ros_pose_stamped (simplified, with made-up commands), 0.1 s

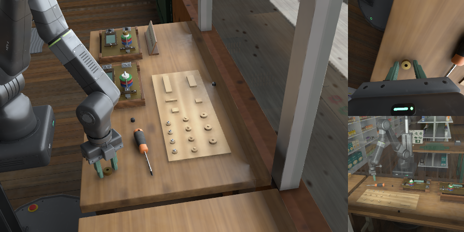R 371 -261 9, 0 1 -100, 87 49 0, 39. Base. Camera 480 -1080 815, 10 79 -61, 99 -16 -4
pose: {position: {x: 0.3714, y: -0.2611, z: 0.0088}, orientation: {x: -0.505, y: -0.863, z: -0.003, w: 0.001}}
gripper: {position: 0.0393}
base: {forward: 0.0000, left: 0.0000, turn_left: 0.000}

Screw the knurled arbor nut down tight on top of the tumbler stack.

pose: {position: {x: 0.3716, y: -0.2613, z: 0.0086}, orientation: {x: -0.505, y: -0.863, z: -0.003, w: 0.001}}
gripper: {position: 0.0149}
